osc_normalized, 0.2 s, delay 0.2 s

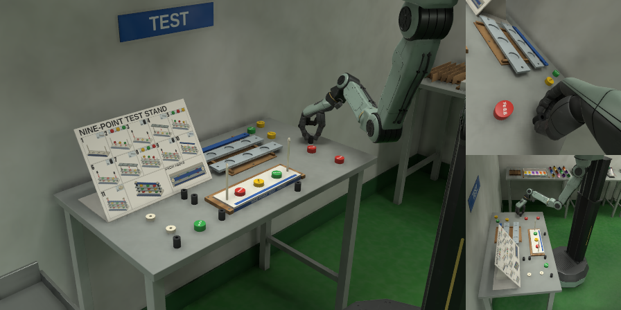R 460 -398 34, 0 0 -100, 100 -1 0, 15, tips 19 39 149, 31 74 151, 8 73 150, -13 48 80. Base. Camera 25 1521 863, 34 -84 -43, -93 -38 0

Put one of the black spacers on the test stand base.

[0.000, 0.000, 0.000, 0.000, 0.000, 0.000, 0.99, 0.006, 0.065, -0.021, -0.005, -0.031, -0.017, -0.001, -0.030, -0.018, 0.000, 0.000, -0.019, 0.000, 0.000, 0.000]
